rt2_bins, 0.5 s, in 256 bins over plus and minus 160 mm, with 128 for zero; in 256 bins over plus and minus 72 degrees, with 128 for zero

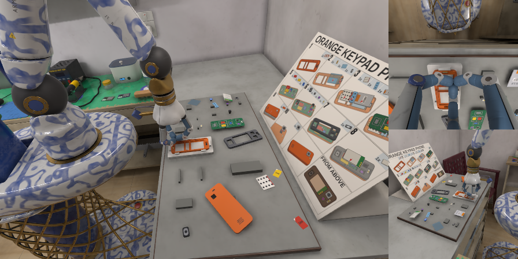R 360 -38 41, 0 1 -100, 64 77 1, 3, tips 0 -9 132, 8 5 132, -9 5 132. Base. Camera 373 -513 453, 8 77 -63, 97 -21 -12

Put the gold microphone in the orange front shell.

0 119 117 123 128 128 128 254 128 128 128 128 128 128 128 128 128 128 128 128
